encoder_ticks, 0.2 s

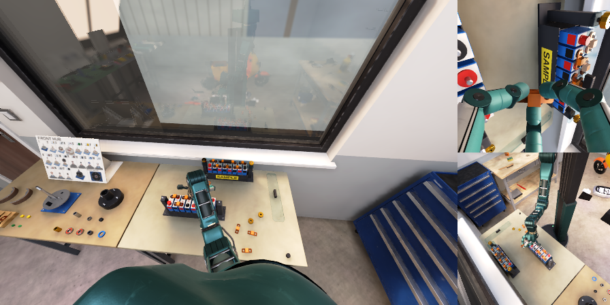R joints -57 20 94 9 -103 60, 393 390 1018, 63 17 -76, 78 -16 61, 17, tips 0 -15 152, 14 8 152, -16 10 152. Torso joints 835. Base. Head 34 46. Camera 97 46 1731, 57 39 -72, 56 -83 0
1404,2281,3113,2145,876,2731,17,0,-15,152,14,8,152,-16,10,152,835,0,0,2048,2439,2570

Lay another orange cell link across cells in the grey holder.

1376,2268,3146,2197,953,3015,2,-1,-8,148,5,6,148,-6,2,147,835,0,0,2048,2438,2570
